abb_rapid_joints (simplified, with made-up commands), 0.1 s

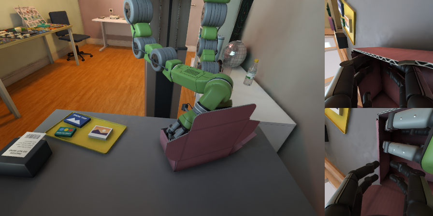R joints -22 23 53 21 17 -129 -34, 601 -119 94, 6 -50 -87, -11 86 -50, 24, tips 19 -6 147, 18 34 147, -18 35 147, -18 -9 147. L joints -14 1 48 42 78 -96 -52, 524 -107 31, 0 -77 -64, 2 64 -77, 23, tips 18 20 147, 18 -20 147, -18 -20 147, -18 19 147. Torso joints 628. Base. Camera 987 -275 541, -80 21 -57, 21 98 6
T_ROB_R: MoveAbsJ [-21.7,22.9,52.6,21.2,16.9,-129.5,-34.1], v10, fine, tool0;
T_ROB_R: g_MoveTo 23.5;
T_ROB_R: Set_thumb [18.5,-5.7,147.1];
T_ROB_R: Set_index [18.4,33.9,146.7];
T_ROB_R: Set_middle [-18.4,34.6,146.8];
T_ROB_R: Set_ring [-18.4,-8.9,147.1];
T_ROB_L: MoveAbsJ [-14.2,0.8,48.0,42.1,78.2,-95.6,-52.5], v10, fine, tool0;
T_ROB_L: g_MoveTo 23.1;
T_ROB_L: Set_thumb [18.1,19.5,146.5];
T_ROB_L: Set_index [18.4,-19.6,146.5];
T_ROB_L: Set_middle [-18.4,-20.3,146.9];
T_ROB_L: Set_ring [-18.4,19.3,147.2];
Set_torso [627.5];
Set_base [0.0,0.0,0.0];

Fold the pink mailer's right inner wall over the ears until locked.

T_ROB_R: MoveAbsJ [-21.6,23.3,51.1,21.7,16.3,-128.2,-34.7], v60, fine, tool0;
T_ROB_R: g_MoveTo 18.0;
T_ROB_R: Set_thumb [18.5,-1.3,145.1];
T_ROB_R: Set_index [18.4,27.4,145.7];
T_ROB_R: Set_middle [-18.4,28.1,145.8];
T_ROB_R: Set_ring [-18.4,-2.9,144.6];
T_ROB_L: MoveAbsJ [-14.3,2.2,46.5,40.1,78.5,-95.3,-53.2], v100, fine, tool0;
T_ROB_L: g_MoveTo 23.3;
T_ROB_L: Set_index [18.4,-19.2,146.4];
T_ROB_L: Set_middle [-18.4,-40.5,149.9];
T_ROB_L: Set_ring [-18.4,52.8,148.2];
Set_torso [626.2];
Set_base [0.0,0.1,0.0];
